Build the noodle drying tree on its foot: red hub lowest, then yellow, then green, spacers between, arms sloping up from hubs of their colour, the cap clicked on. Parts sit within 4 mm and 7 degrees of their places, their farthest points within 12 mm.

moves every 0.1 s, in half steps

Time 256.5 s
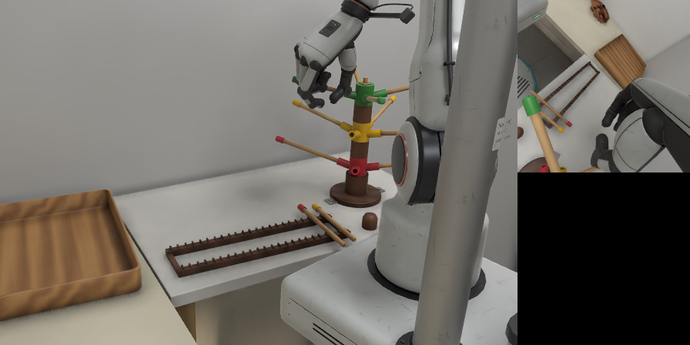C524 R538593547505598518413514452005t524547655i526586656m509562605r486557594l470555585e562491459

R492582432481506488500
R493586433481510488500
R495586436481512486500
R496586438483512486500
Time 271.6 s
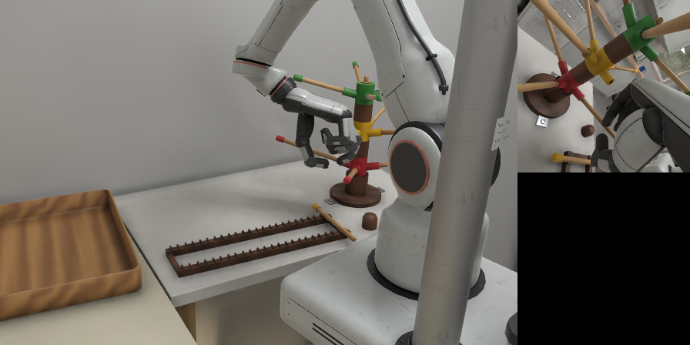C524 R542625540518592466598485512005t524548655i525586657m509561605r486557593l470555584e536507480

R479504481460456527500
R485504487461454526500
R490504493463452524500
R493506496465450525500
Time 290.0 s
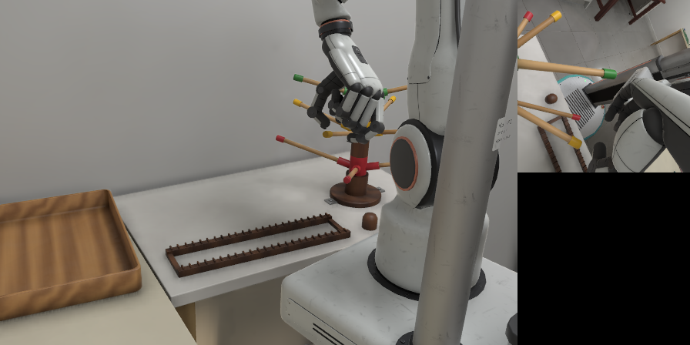C524 R540600519462592495572526436027t524533655i524600656m509562605r486557593l469556585e558488450

R525538460515524534500
R527540467513528531500
R526540477509534526500
R523538488504536522500
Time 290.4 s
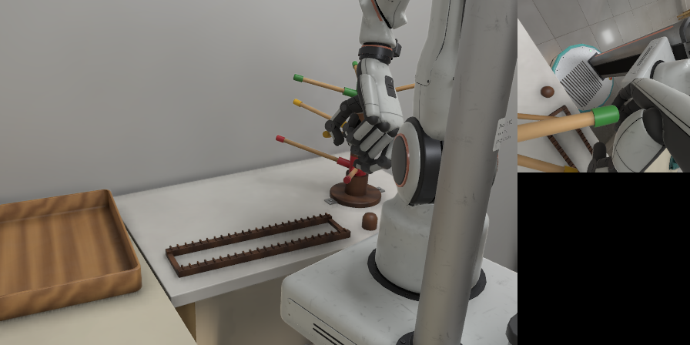C524 R544608513443581514547547425027t524533655i524600656m509562605r486557594l469556585e562486437

R523538501500538521500
R523538507496538520500
R523538513494538521500
R524538518492538520500
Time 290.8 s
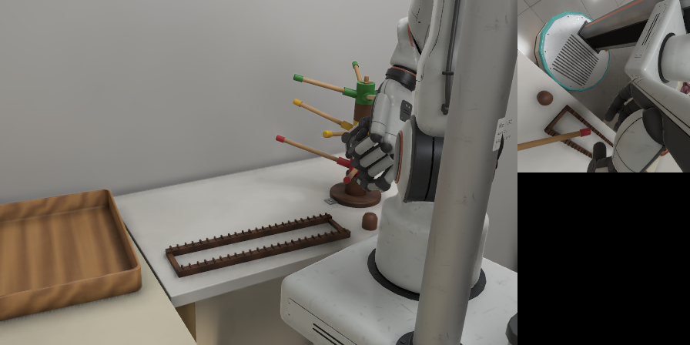C524 R549616517437572529516549414027t524533655i524600656m509562605r486557594l469556585e565487443

R525536520490536520500
R523534520489536522500
R523536520489536522500
R525536522487536521500
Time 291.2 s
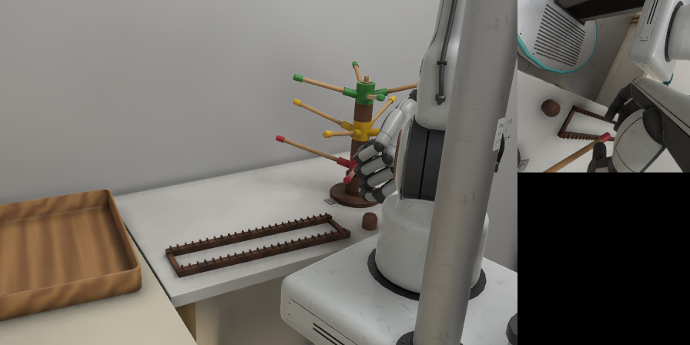C524 R554624522435564541484541410027t524533655i524600656m509562605r486557594l469556585e572491456

R523534522485536521500
R523534522485536522500
R521534521483534522500
R519532519483532522500
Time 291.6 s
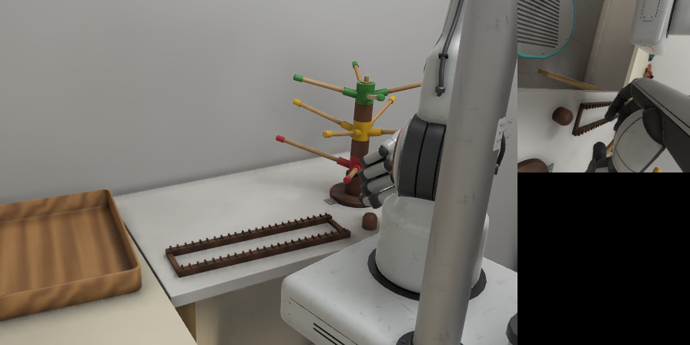C524 R559631528436559549455523414027t524533655i524600656m509562605r486557594l469556585e582498469

R514530515481530519500
R509528511482528517500
R506524508485522516500
R501520503485516514500
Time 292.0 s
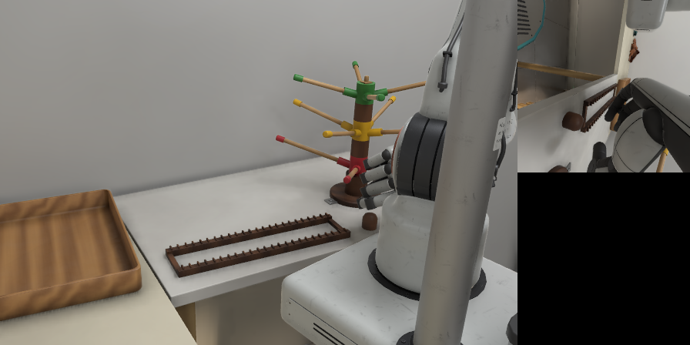C524 R561637530438557553437505422027t524533655i524600656m509562605r486557594l469556585e591506477

R502524501491510508500
R500532500497506503500
R498530499
R499524497500500500500
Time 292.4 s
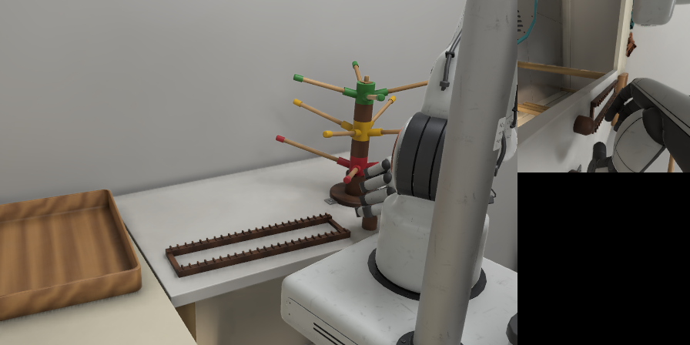C524 R561644531438557554434500424027t524533655i524600656m509562605r486557594l469556585e595511482

R499512497
hold
hold
R500512500
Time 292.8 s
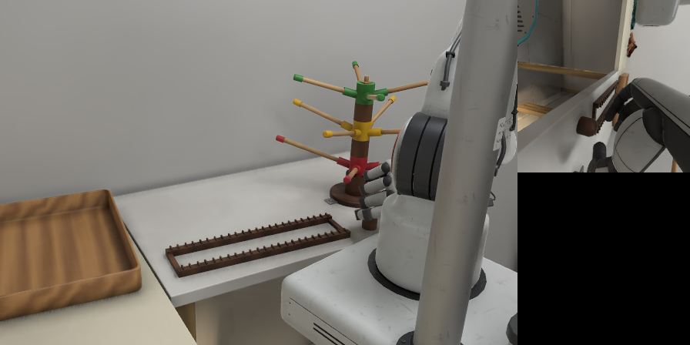C524 R561645531438557554435500424027t524533655i524600656m509562605r486557594l469556585e596512483

R500524500501500498500
R500530500
R501528498
R499524497
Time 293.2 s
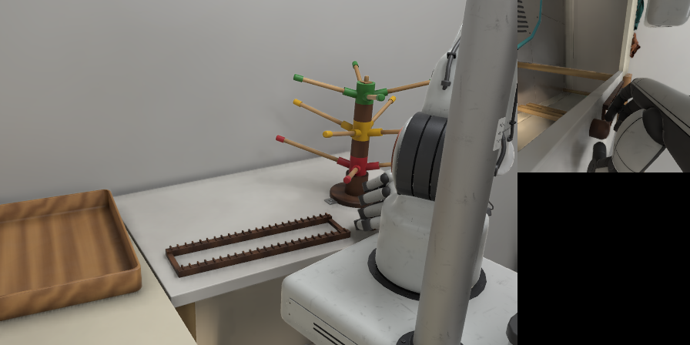C524 R562652531438557554435501424027t524533655i524600656m509562605r486557594l469556585e598516486

R499518497
hold
R500502500
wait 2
Rt500506500i500497500
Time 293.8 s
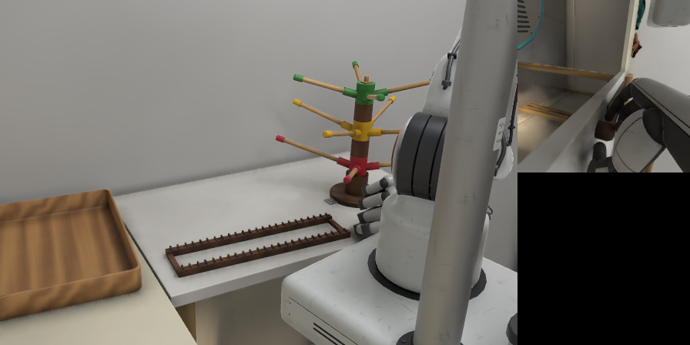C524 R562654531438558554435501424027t524533655i524600656m509562605r486557594l469556585e598518488

Rt500508500i500495500
Ri500495500
Ri501495500
Ri501495500
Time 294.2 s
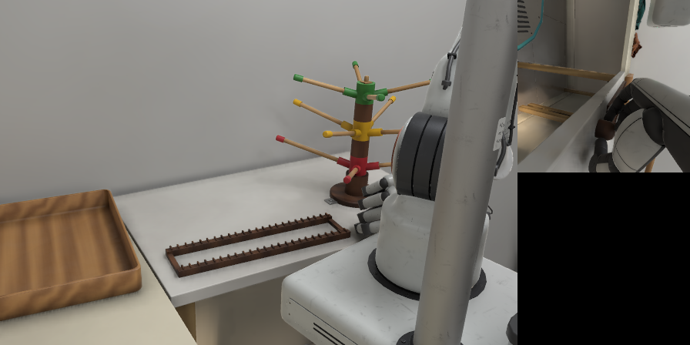C524 R562654531438558554435501424017t524540655i524595656m509562605r486557594l469556585e598518488

Ri501495500
Rt500498499i500499499
Rt501504498i501495498m500500497r500500497l501500497
Rt501509496i501492496m500499495r500500496l501501496
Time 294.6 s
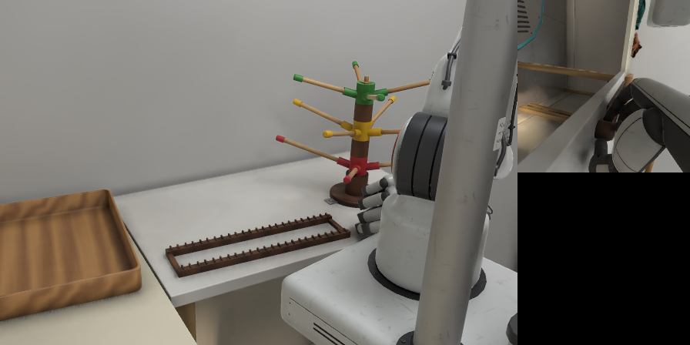C524 R562653531438558554435501424016t524539654i525592656m509562605r486557593l469556584e598518488

Rt501511496i501491496r500500496
Rt501512497i501489496m500500495r500500496l501501496
Rm500500495r500500496
Rr500501496l501501497
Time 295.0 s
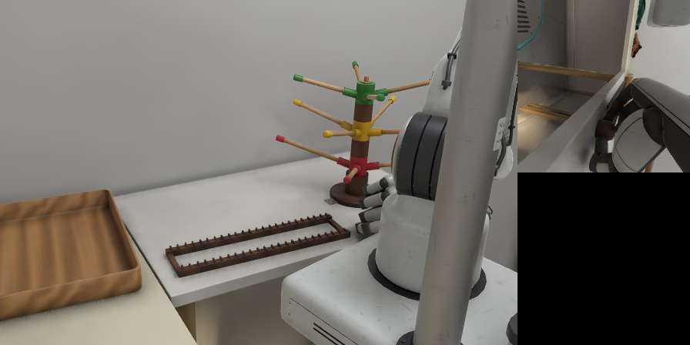C524 R562654531438558554435501424013t524542654i525590656m509562598r486557587l470557579e598518488

Ri502489496m500500496r500501496l500501497
Rm500500496r500501496l500501497
R499496497
R499482497m500501496r499501497l500501497
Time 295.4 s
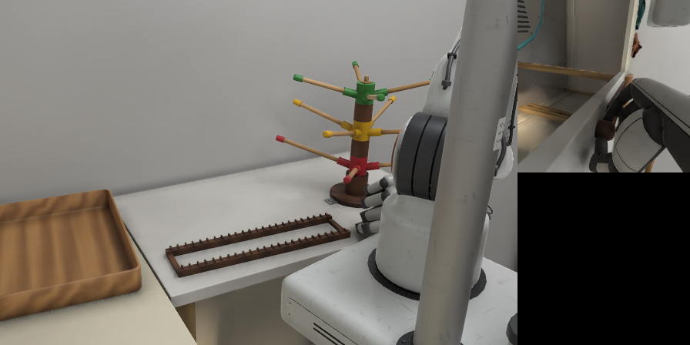C524 R562653531438558554435501424013t524542654i525590656m509562593r486558583l470558575e598518487

R500466500
R500460500503498497500r499502498l500501498
R499460497508492496500t501511496m500502498r500502498
R502456501516484490500
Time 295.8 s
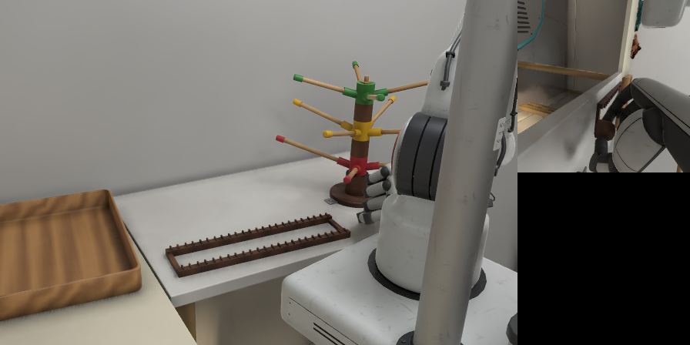C524 R562646531438557554436504423014t524542654i525590656m509563590r486560580l469560573e595512483

R505454506524478482500
R507446511530470478500
R512436516534466473500
R518430524533466468500
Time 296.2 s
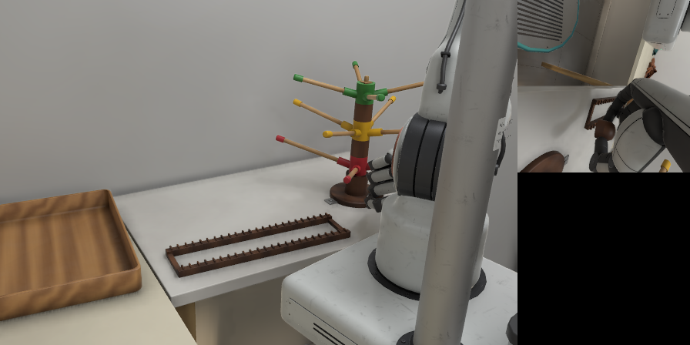C524 R564634533437556553456531416014t524542654i525590656m509564589r486560580l469560573e586501473

R519430527533468468500
R519430527531466468500
R523428528530466465500
R522428530526466464500
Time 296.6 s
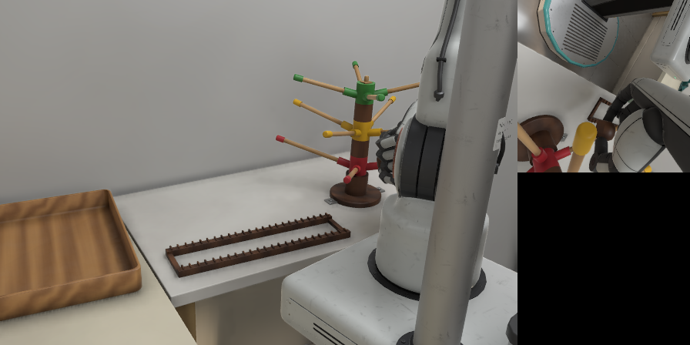C524 R568618539438559551489558419014t524542654i525590656m509564589r486560580l469560573e576492459

R522426532526464462500
R522430532524464462500
R518432529520464462500
R515436528518462464500
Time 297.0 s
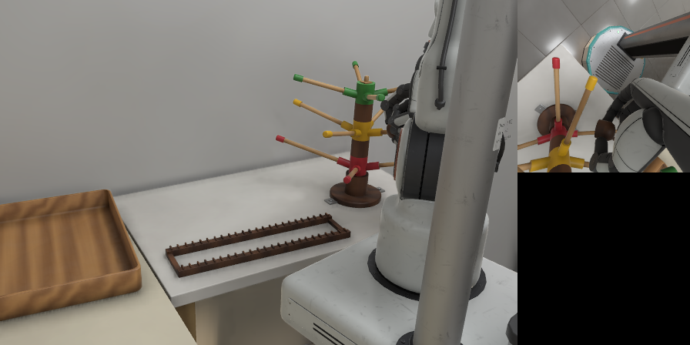C524 R573603545443568546529569434014t524542654i525590656m509564589r486560580l469560573e568488447

R511444526515460465500
R507452525515456465500
R502462520512454468500
R499468518508452469500
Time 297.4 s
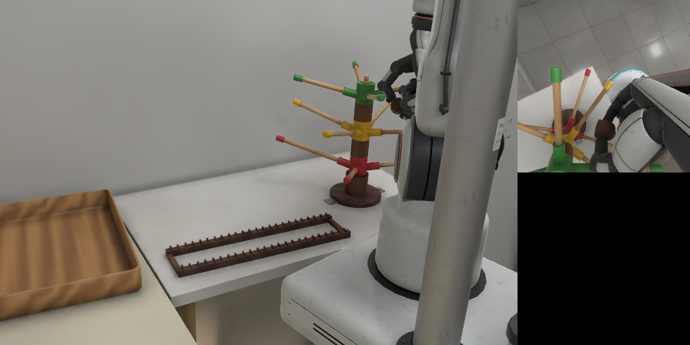C524 R575593550448578535565563457014t524542654i525590656m509564589r486560580l469560573e565487442

R497472516505454470500
R495474515505452470500
R493476515503452470500
R493478515501452469500
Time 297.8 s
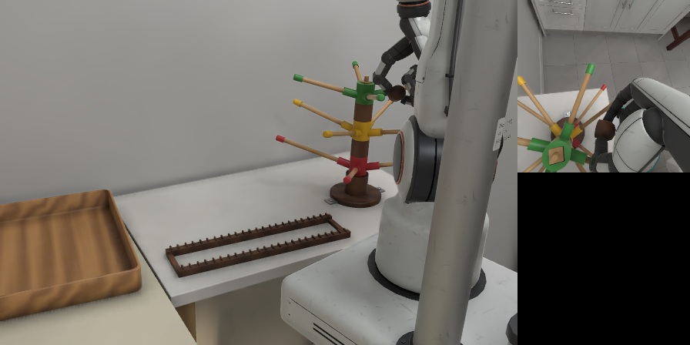C524 R575587552457588520588545488014t524542654i525590656m509564589r486560580l469560573e564487441

R491478514499452470500
R491476516497452470500
R491478516497454470500
R489480515495454469500
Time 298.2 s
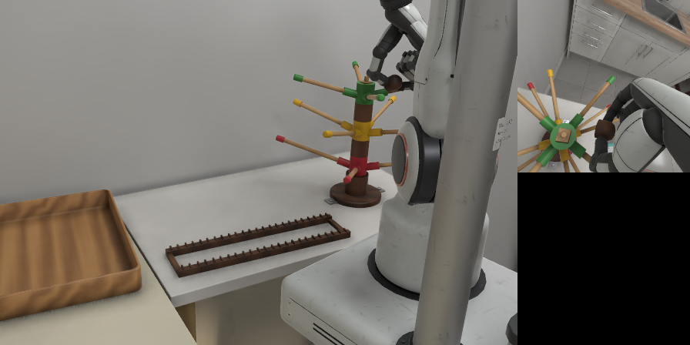C524 R574583555475597504595524521014t524542654i525590656m509564589r486560580l469560573e562487441

R488480513493456469500
R487478515491454468500
R486478517491454468500
R486478517490456465500
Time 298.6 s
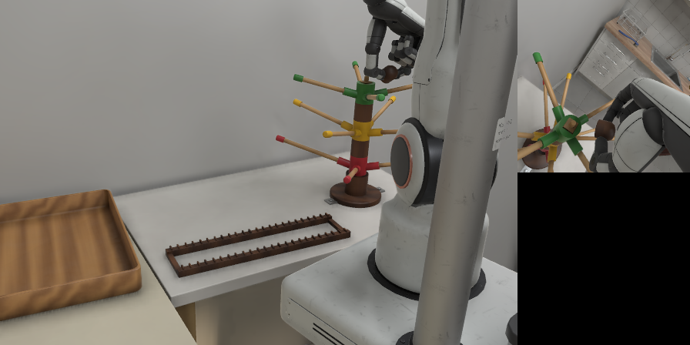C524 R573579558500600493585504552014t524542654i525590656m509564589r486560580l469560573e561487442

R486480517488458465500
R484482518485458466500
R482484517485458466500
R482486517483460466500
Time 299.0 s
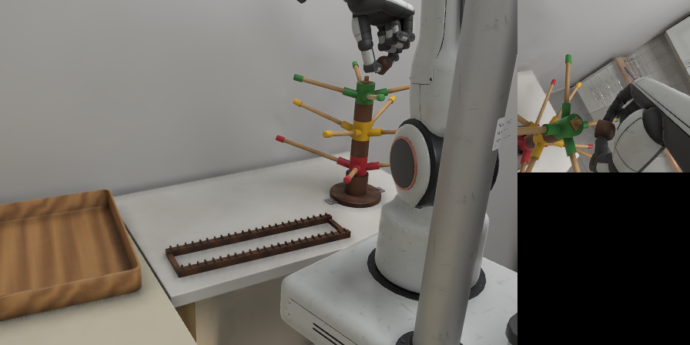C524 R571574562530594487563490577014t524542654i525590656m509564589r486560580l469560573e559487445

R480488519482462465500
R479492521480462462500
R478494518480464462500
R481498513479468466500
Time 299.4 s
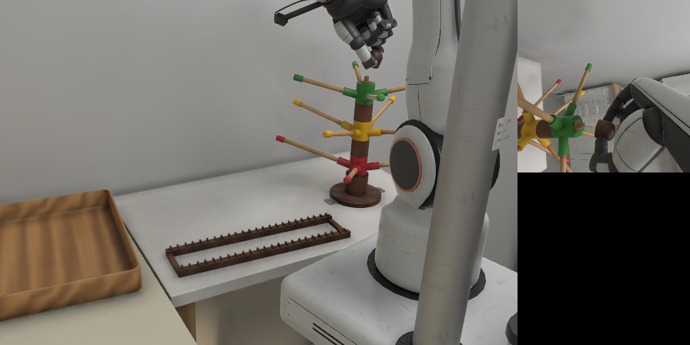C524 R568572566559579486535490593014t524542654i525590656m509564589r486560580l469560573e555489450

R484498512478472468500
R489500507480478471500
R492500504484484476500
R496508501490490484500
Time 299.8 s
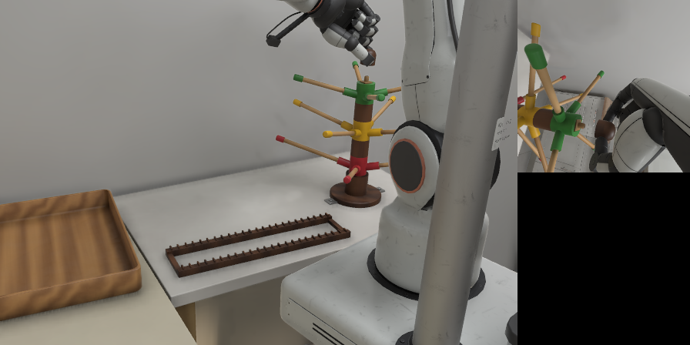C524 R566571569578562487517499599014t524542654i525590656m509564589r486560580l469560573e552490455

R499518497494494492500
R501524496
R501522496
R501512498500500500500
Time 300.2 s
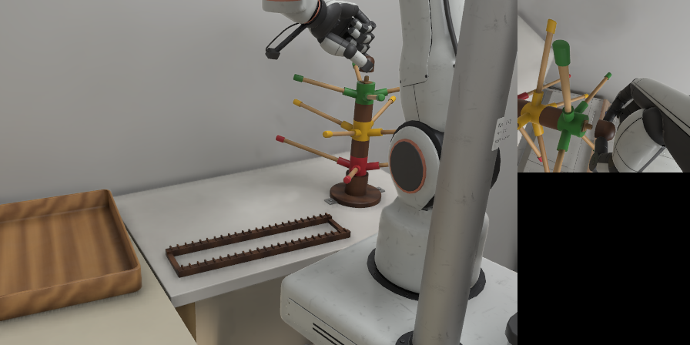C524 R566575568580558488514501599014t524542654i525590656m509564589r486560580l469560573e551491457

R501504498
hold
hold
R505500497
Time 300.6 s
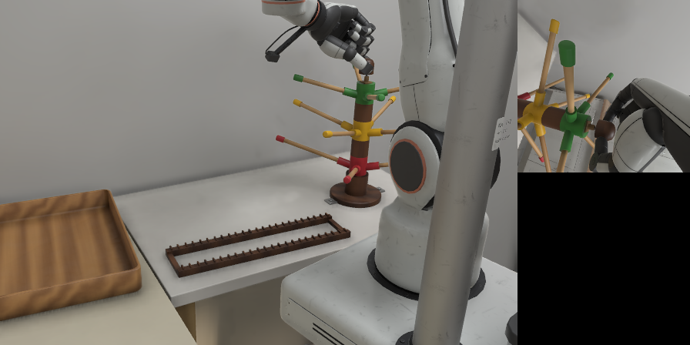C524 R566576568580558488514501599014t524542654i525590656m509564589r486560580l469560573e550491457

R507504498503500499500
R505504497
R501504498501500498500
R501506498
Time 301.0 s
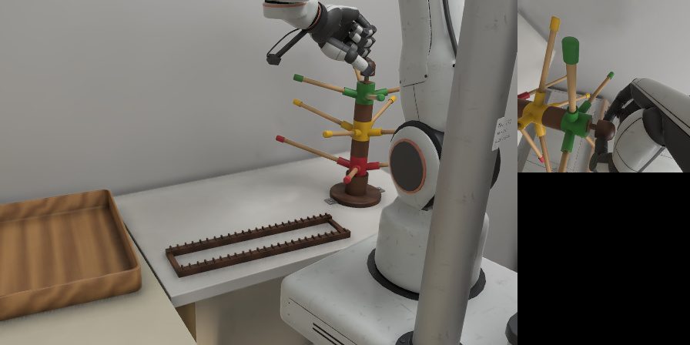C524 R567577568581558488514500599014t524542654i525590656m509564589r486560580l469560573e550491457

R501508498
R501512498
R501514498
R501510498
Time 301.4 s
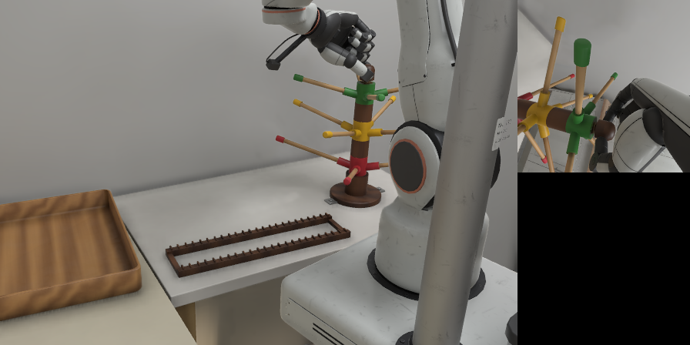C524 R566580568581557488515500599014t524542654i525590656m509564589r486560580l469560573e550492458

hold
hold
Rt501508497i501491496
Rt500503499i500497499
Rt500499500i500501500
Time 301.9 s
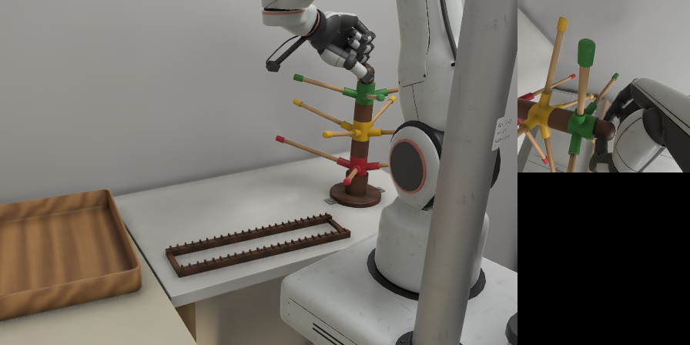C524 R566580568581557488514500599015t524541654i525591656m509564589r486560580l469560573e550492459

Rt500499500
Rt500498500i500502500
Rt500498500i500502500
Rt499495500i499506500m500499503r500499502l500499502
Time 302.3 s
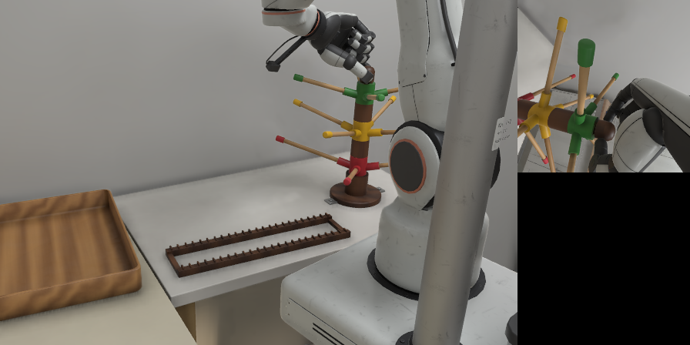C524 R566580568581557488514500599019t524539654i524593657m509564589r486560580l469560573e550492459

Rm500499508r500496504l499500504
Rt500497500m500499508r500498508l500498505
Rm500500509r500499506l502497508
Rm500499508r500500504l502497505
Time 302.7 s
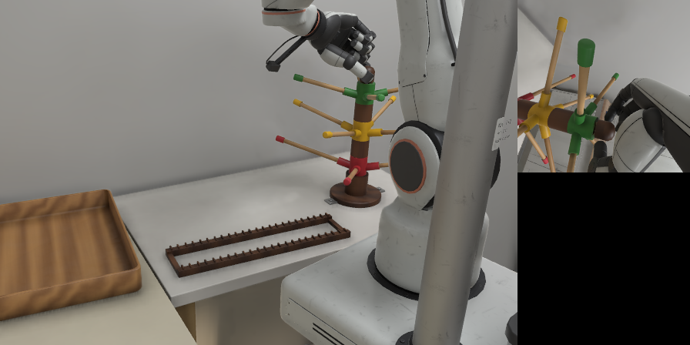C524 R566580568581557488514500599025t523535654i524598657m509563598r486558587l469557579e550492459

Rm500499507r500500503l501499503
Rr500500503l500500503
Rm500500502r500500503
R501498498r500500503
